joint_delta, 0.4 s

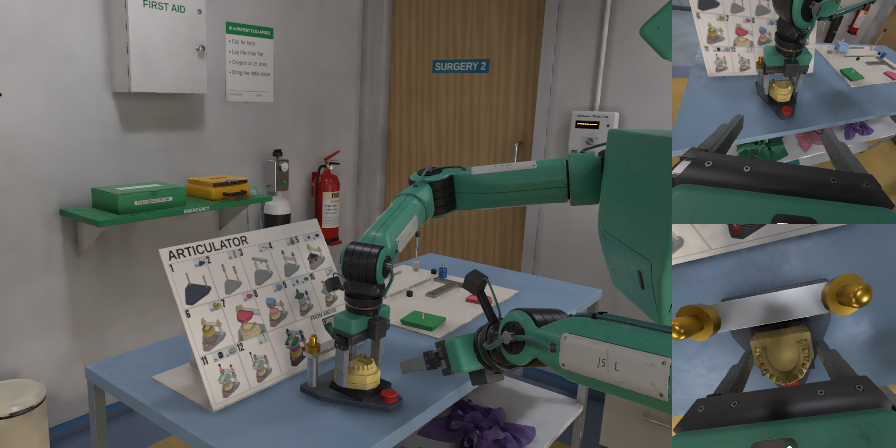R joints 82 12 -100 83 -99 79 -72, 597 23 46, 2 -2 -100, -57 -82 1, 88. L joints 47 78 -70 135 59 -20 9, 466 194 156, 50 -71 -50, -82 -57 -1, 110. Torso joints 697. Base. Camera 538 1056 540, 10 -97 -21, -99 -11 3

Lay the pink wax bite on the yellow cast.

R529506518518524528504500 B500500500
